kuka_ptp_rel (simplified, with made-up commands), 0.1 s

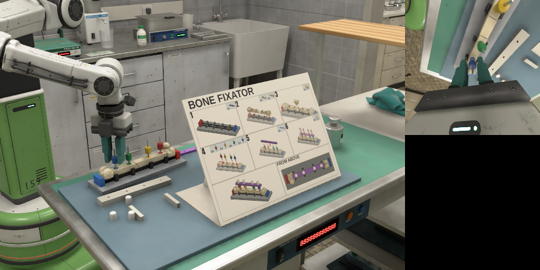R joints 71 90 -111 118 -100 71 -70, 668 -89 87, 0 0 -100, 88 48 0, 25. Torso joints 474. Base. Camera 1583 -734 599, -63 68 -38, 73 68 0

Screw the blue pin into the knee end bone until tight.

PTP_REL {A1 -0.07, A2 0.14, A3 -0.04, A4 0.09, A5 0.07, A6 -0.05, A7 -1.16}
GRIP(0.0)
